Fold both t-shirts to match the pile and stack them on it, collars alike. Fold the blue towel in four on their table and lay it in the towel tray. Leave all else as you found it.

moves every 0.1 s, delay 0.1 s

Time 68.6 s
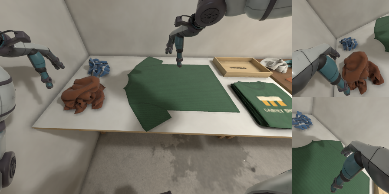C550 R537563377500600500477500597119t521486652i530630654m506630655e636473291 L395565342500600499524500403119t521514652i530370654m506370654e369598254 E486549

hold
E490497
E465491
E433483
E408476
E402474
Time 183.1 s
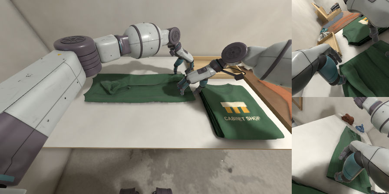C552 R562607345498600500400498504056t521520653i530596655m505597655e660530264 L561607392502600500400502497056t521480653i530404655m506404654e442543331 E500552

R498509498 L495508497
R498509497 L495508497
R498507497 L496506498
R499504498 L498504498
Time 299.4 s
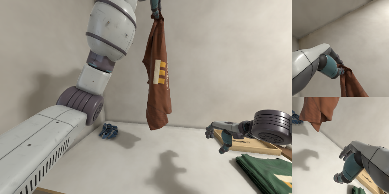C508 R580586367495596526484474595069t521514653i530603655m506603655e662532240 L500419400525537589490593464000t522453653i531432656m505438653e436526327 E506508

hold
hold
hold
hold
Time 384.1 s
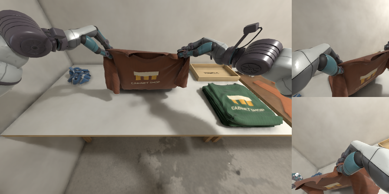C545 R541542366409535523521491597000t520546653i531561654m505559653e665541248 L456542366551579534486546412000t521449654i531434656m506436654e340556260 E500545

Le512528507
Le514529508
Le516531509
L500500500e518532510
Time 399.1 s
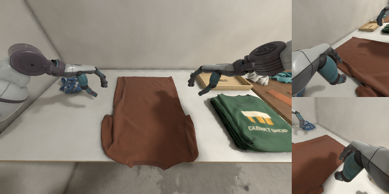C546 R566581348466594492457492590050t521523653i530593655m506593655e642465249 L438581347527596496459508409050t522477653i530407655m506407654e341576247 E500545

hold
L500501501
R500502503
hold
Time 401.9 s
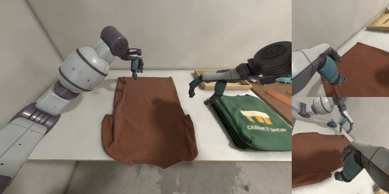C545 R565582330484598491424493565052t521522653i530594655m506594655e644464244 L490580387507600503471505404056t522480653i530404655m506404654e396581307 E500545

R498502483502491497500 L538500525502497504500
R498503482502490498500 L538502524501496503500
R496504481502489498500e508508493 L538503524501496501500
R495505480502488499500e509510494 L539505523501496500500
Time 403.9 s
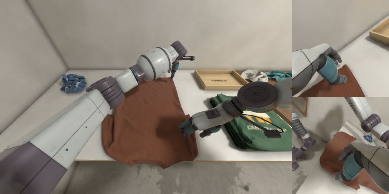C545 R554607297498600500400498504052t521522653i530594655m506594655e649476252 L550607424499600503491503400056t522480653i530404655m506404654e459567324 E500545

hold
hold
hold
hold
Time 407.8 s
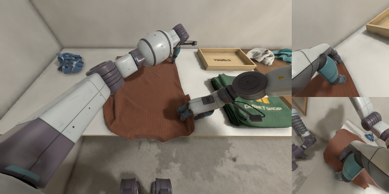C555 R555613300496600500400496504049t521522653i530591655m506591654e651481260 L551613425500600502491502400049t521477653i530408655m506407654e458569326 E500555

R497505501i500495500m500495500 L499504498t500496500i500505500m500505500
R496505501i500495500m500495500 L499504499i500505500m500505500
R496505500t500501500i500495500m500495500 L499504499t500497500i500505500m500505500
R497505500i500495500m500495500 L499504498t500497500i500505500m500505500
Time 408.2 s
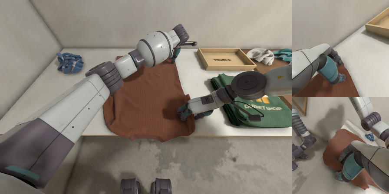C555 R554613300496600500400496504044t521521653i530585655m506585654e650480261 L551613423500600503491502400040t521473653i530414655m506413654e457570326 E500555

R497505500i500495500m500495500 L499504498t500496500i500505500m500505500
R497505501i500495500m500495500 L499504498t500497500i500506500m500505500
R497505501i500495500m500495500 L499504498t500497500i500506500m500505500
R497505501i500495500m500495500 L499504498t500497500i500506500m500505500
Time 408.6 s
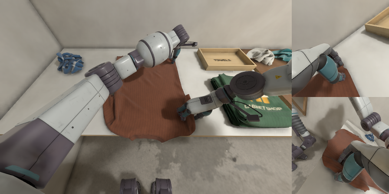C555 R553613300496600500400496504043t521517653i530580655m506580654e650480262 L551613422500600503491503400030t521469653i530419655m506418654e457570325 E500555

R497505500i500494500m500495500 L499504498t500497501i500506500m500505500
R497505500i500494500m500495500 L499504498t500497501i500506500m500505500
R496505500i500494500m500495500 L499504498t500497501i500506500m500505500
R496505501i500494500m500495500 L499504498t500495500i500506500m500505500
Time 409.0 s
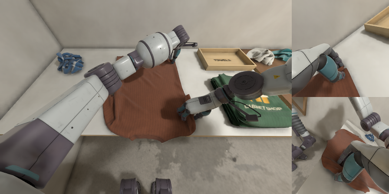C555 R552613300496600500400496504038t521516653i530574655m505574654e649479263 L551613421500600503491503400019t521465653i530427655m506424654e456571325 E500555

R496505501i500494500m500495500 L499504498t500495500i500506500m500505500
Ri500493500m500495501 L499504498t500495500i500507500m500505500
R497505500i500493499m500495500 L499504498t500495500i500507499m500505500e496499501
R497505500i500493499m500495500 L499504498t500495500i500506499m500505500
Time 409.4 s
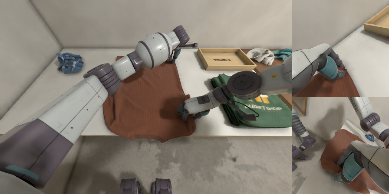C555 R551613300496600500400496504030t521516653i530566656m506567655e648479265 L550613420500600503491503400006t522459653i530434656m506431655e454571325 E500555

Rm500495500 Lt500494500m500506500
R498505500t501509500i500499500m500498501 L500504499t499493500i500503499m500506500
Rt502522498i500492497m501497499 Lt499497499i500504499m500504499
Rt503536493i499484493m501493496 Lt501484495i499513495m500506497
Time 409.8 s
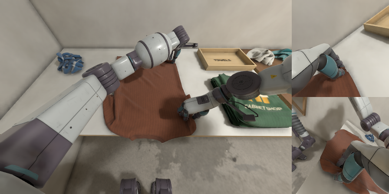C555 R550613300495600501400495504024t521517654i530560654m506562654e648479265 L550613419500600503491503400002t522457654i530435656m506434656e454571325 E500555

Rt504544488i498478489m501489494 Lt502471489i498522491m501510494
Ri499483491m501489495 Lt504461483i497528487m501513493
Rt503531490
Rt503532489
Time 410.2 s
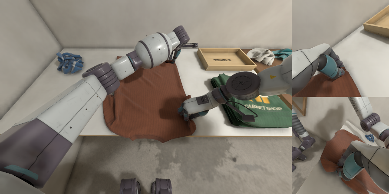C555 R550613300495600500400495504000t522535652i529555652m508556651e648480265 L550613419500600503491503400000t522456654i531436655m505436655e454571325 E500555

hold
Rt503532489
hold
L499503500
R499500500t503532489 L499501500
R498496500e504503495 L498496501
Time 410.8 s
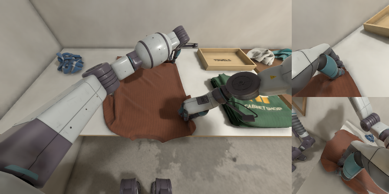C555 R550613300495600500400495504000t522536652i529556653m509556652e648480265 L550613419500600503491503400000t523456654i531436655m505437654e453571325 E500555

R498490500m498493496 L496490501
R497485500t503532489 L494484500
R495481500 L493481499
R493482500500500498500t503532488 L491482500500500498500
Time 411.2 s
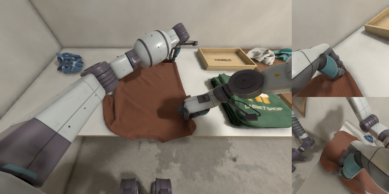C555 R549609300494600500400494504000t522537652i529557653m505556652e649477261 L548608419500600503491503400000t523456654i531436655m505438654e451569326 E500555

R493485500500500496500 L491486501500500496500
R492489500499500494500 L490490500499500495500
R492490500500500493500 L490491500499500494500
R491491500500500492500 L491491500500500494500
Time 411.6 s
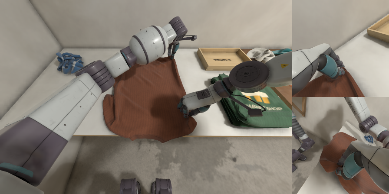C555 R546603300500600500400500504000t522537652i529557653m505555652e638465265 L545603419505600503491503400000t523456654i531436655m505438654e446570326 E500555

R491491500500500492500 L491491500500500494500
R491492499500500493500 L490492500500500494500
R491494499500500493500 L490493500500500493500e483503498
R490495499499500493500e468480512 L490495500500500493500
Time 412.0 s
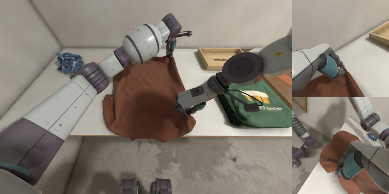C555 R543599300511599500401511504000t522537652i529557653m505555652e622452271 L542599419514599503492504400000t523456654i531436655m505438654e439572325 E500555

R489495500500500493500e480490509 L489495501500500494500
R489497499500500493500e492500508 L490498500499500494500
R491498500500500494500e497504508 L492498500500500495500
R493499500500500495500e498504507 L493499500500500496500
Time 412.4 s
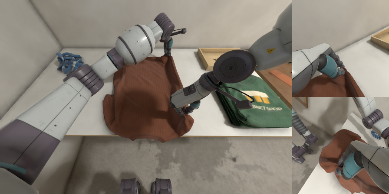C555 R539598300521598500402521504000t522537652i529557653m505555652e617450275 L538597419523597503492504400000t523456654i531436655m505438654e433574323 E500555

R495499501e497501505 L495500500500500497500
R497500500500500499500e497500503 L497500500
R499500500e498500501
Re500500500
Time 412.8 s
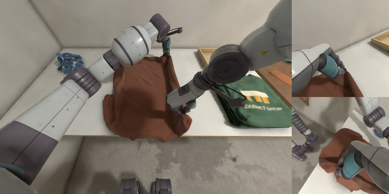C555 R537597300525597500403525504000t522537652i529557653m505555652e616450276 L536597419526597503492505400000t523456654i531436655m505438654e431575323 E500555

Re500500500
Re500500500
Re500500500
hold
hold
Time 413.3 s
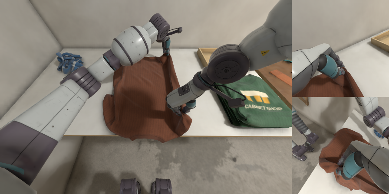C555 R537597300525597500403525504000t522537652i529557653m505555652e616450276 L536597419526597503492505400000t523456654i531436655m505438654e431575323 E500555

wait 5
R500503500e500502503 L499502500500500498500
R499506500e500505506 L497505500500500495500
R499509500e499507509 L495508500500500492500
R498510500e499508510 L494509501500500490500
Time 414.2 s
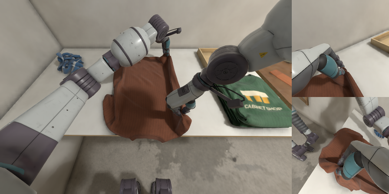C555 R537599300525597500403525504000t522537652i529557653m505555652e616452279 L535598419530595503492505400000t523456654i531436655m505438654e429578321 E500555

R498511500e499509510 L494509501500500490500
R499511500e499509510 L495510500500500490500
R500510500e499508509 L496508500500500491500
R499507500e499506507 L497506501500500493500
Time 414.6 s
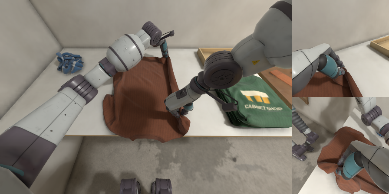C555 R537603300525597500403525504000t522537652i529557653m505555652e616455282 L534601419541591503493506400000t523455654i531436655m505439654e426583318 E500555

R499504500e499503504 L498504500
Re499501501
hold
hold
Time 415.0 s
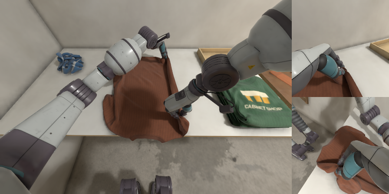C555 R537605300525597500403525504000t522537652i529557653m505555652e616456284 L533603419547588503493507400000t523455654i531436655m505439654e424586316 E500555

hold
hold
B500502500
B500508500
B500516500
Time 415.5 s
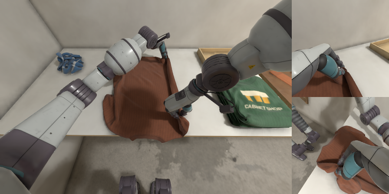C555 R536605300525597500403525504000t522537652i529557653m505555652e615456284 L533603419547588503493507400000t523455654i531436655m505439654e423586316 E500555

B500524500
R497500500500500499500 B500528500
B500528500
R500500500 B500524500
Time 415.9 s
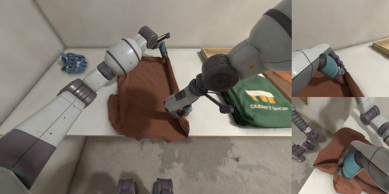C555 R537605300525597500403525504000t522537652i529557653m505555652e614456284 L533603419547588503494507400000t523455654i531436655m505439654e422586316 E500555

B500516500
hold
hold
hold
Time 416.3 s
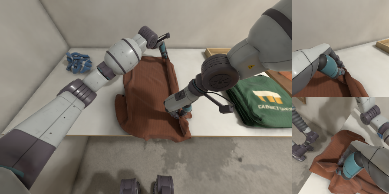C555 R537605300525597500403525504000t522537652i529557653m505555652e616456284 L534603419547588503493507400000t523455654i531436655m505439654e424586316 E500555

hold
hold
hold
hold
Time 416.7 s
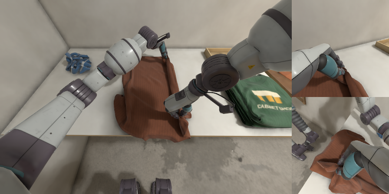C555 R537605300525597500403525504000t522537652i529557653m505555652e615456284 L533603419547588503493507400000t523455654i531436655m505439654e424586316 E500555

hold
hold
Le495493503
Le488482507
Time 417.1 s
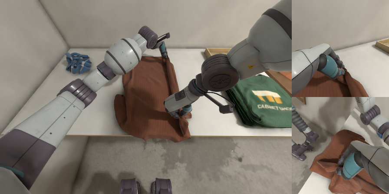C555 R537605300525597500403525504000t522537652i529557653m505555652e615456284 L533603419547588503493506400000t523455654i531436655m505439654e423585316 E500555

Le483472510
L499500500e483469510
Le485469510
Le487469509
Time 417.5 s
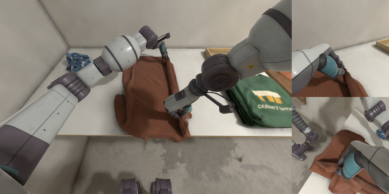C555 R537605300525597500403525504000t522537652i529557653m505555652e615456284 L534603419547588503494507400000t523455654i531436655m505439654e418577319 E500555

Le489468509
Le490467508
L499501500e493474506
hold
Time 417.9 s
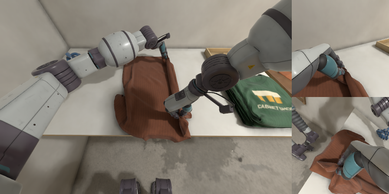C555 R537605300525597500403525504000t522537652i529557653m505555652e615456284 L534603419547588503494507400000t523455654i531436655m505439654e413561323 E500555

hold
hold
hold
L500499500
hold
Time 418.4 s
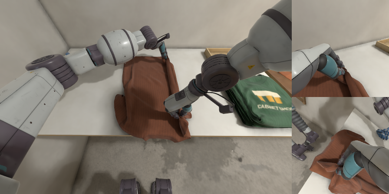C555 R537605300525597500403525504000t522537652i529557653m505555652e615456284 L533603419547588503494507400000t523455654i531436655m505439654e412561324 E500555

Rt503531490i499481491m502495497
Rt502521494i500494497m501505500e505504499
R501500500t500501499i501520503m500523503e510507498
Rt499486501i500535502m499535503e513509498
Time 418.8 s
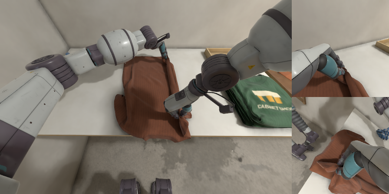C555 R537605300525597500403525504002t522540652i530561654m506563653e617457283 L533603419547588503494507400000t523455654i531436655m505439654e413561324 E500555

R502500500t500480501i500534500m499529501e513509498
Rt500483501m500518500e512510498
R501500500t500494500m500507500e513510497
R501500500i500502500e513511497
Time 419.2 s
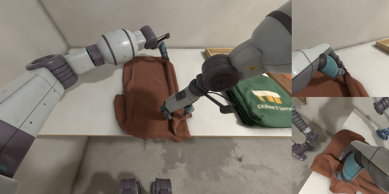C555 R537605300525597500403525504053t521521653i530594654m506593654e622461283 L533603419547588503494507400000t523455654i531436655m505439654e412561324 E500555

R502500500e513510497
Re511511498
R501499500e512511497
R501496500e514510494
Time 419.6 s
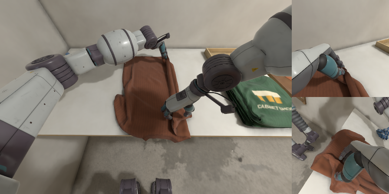C555 R538605300525597500403525504053t521521653i530595654m506594655e627466281 L533603419547588503494507400000t523455654i531436655m505439654e412561324 E500555

R501492501e515509491
R502484501e515504485
R504477502e517500479
R506470504500501501500
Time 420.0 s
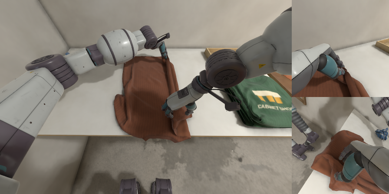C555 R539599300525597500403525504053t521521653i530595654m506594655e634467275 L533603419547588503494507400000t523455654i531436655m505439654e412560323 E500555

R509468506500502503500e523499467
R513468509500504504500e527505463
R516470511501505505500
R519472513500506506500
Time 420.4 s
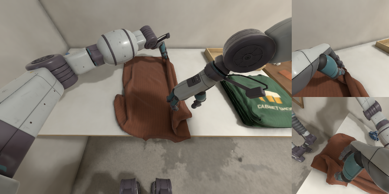C555 R543586304519598500402519508053t521521653i530595654m506594655e645470260 L533603419547588503494507400000t523455654i531436655m505439654e413561324 E500555

R521474515500506506500
R522477516500505505500
R523479517501505505500
R525481519501505505500
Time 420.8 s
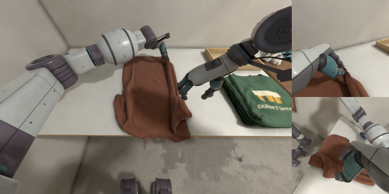C555 R552576310511599499402511516053t521521653i530595654m506594655e657481245 L533603419547588503494507400000t523455654i531436655m505439654e412561324 E500555

R526482519500505504500
R527485520500505504500e515526481
R527487520500504504500
R526490518500504504500
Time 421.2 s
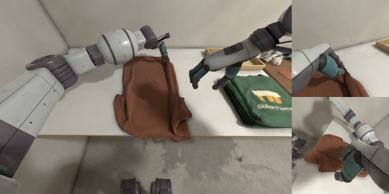C555 R563569318503600499403503523053t521521653i530595654m506594655e664493237 L533603419547588503494507400000t523455654i531436655m505439654e412561324 E500555

R522492516501503503500
R515496511
R509497508500501500500
R504499504500501500500
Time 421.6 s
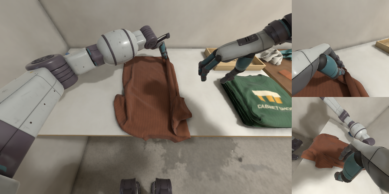C555 R569567323500600500403500525053t521521653i530595654m506594655e666498234 L533603419547588503494507400000t523455654i531436655m505439654e412561324 E500555

hold
hold
hold
hold
hold
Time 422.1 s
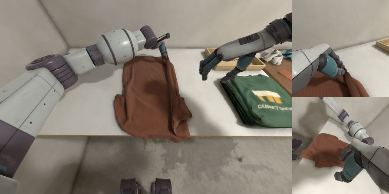C555 R570567323500600500403500526053t521521653i530595654m506594655e666498233 L533603419547588503494507400000t523455654i531436655m505439654e412561324 E500555

R499499500500500501500
R496497499501500503500
R494495499501499505500e502503496
R491493499502499507500e501502496
R489490500502499509500e501502496
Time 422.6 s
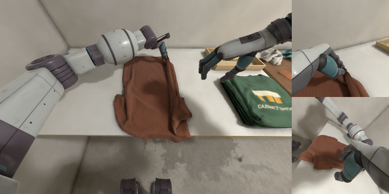C555 R567565323493600502403493525053t521521653i530595654m506594655e666499232 L533603419547588503494507400000t523455654i531436655m505439654e412561324 E500555

R486488500503499510500e502505495
R485486501504499512500e503506493
R485484502505500514500e503508492
R485480503506501516500e503509491
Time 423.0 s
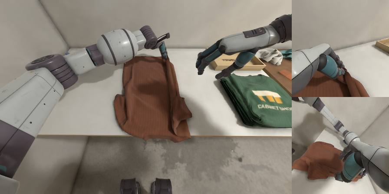C555 R561560323480598506405479523053t521521653i530595654m506594655e667500231 L533603419547588503494507400000t523455654i531436655m505439654e412561324 E500555

R484478504506501517500e504510491
R485475506507502517500e504511491
R486473509508504517500e504513491
R488471511508506518500e504515491
